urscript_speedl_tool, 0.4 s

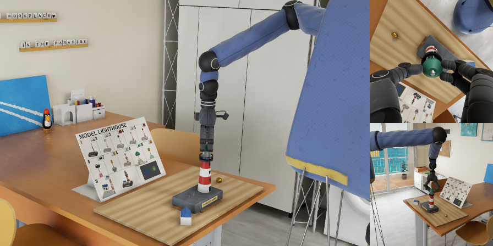R 110 598 1794, 1 100 -1, -5 -1 -100, 36, tips 0 -29 158, 15 29 160, -15 30 159. Base. Camera 834, 1 26 96, 100 -4 0

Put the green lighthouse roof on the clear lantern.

speedl(in_tool([0.001, -0.001, 0.005, 0.00, 0.00, 0.00]), a=5)
rq_move(186)
set_thumb([0.000, -0.023, 0.006])
set_index([0.000, 0.021, 0.004])
set_middle([0.000, 0.018, 0.003])
set_base([0.000, 0.000, 0.000])
